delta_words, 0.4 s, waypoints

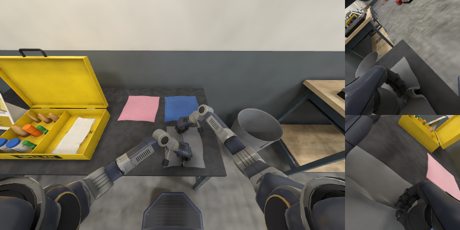R 64 683 422, -3 100 0, -100 -3 7, 1, tips 17 43 122, 24 61 125, 5 57 124, -10 43 56, -22 41 51. L 65 683 240, 3 100 0, -100 3 8, 2, tips 15 -44 121, 23 -61 125, 6 -59 124, -10 -43 56, -22 -42 51. Base. Head 0 50. Camera 699, 0 77 64, 100 0 0

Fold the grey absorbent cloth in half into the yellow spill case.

R right 4 up 11 near 1 ccw 1 tipright 1 close 1t502522489i497485495m500488494r500500500l501500500 L left 2 up 11 away 1 ccw 1 tipleft 1 close 2t503479490i498514495m500514494r500500500l500500500 B500500500
